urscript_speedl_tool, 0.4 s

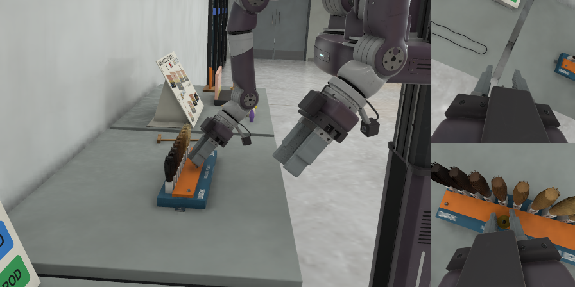R -46 412 1196, -61 76 -24, -37 0 93, 28. L 127 240 698, -61 79 -11, -18 -1 98, 46. Base. Camera 474, 1 29 96, 100 -3 0

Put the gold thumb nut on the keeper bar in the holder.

speedl(in_tool([-0.007, -0.001, 0.011, 0.00, 0.00, 0.00]), a=5) # right
rq_move(139) # right
speedl(in_tool([0.000, 0.000, 0.000, 0.00, 0.00, 0.00]), a=5) # left
rq_move(129) # left
set_base([0.000, 0.000, 0.000])
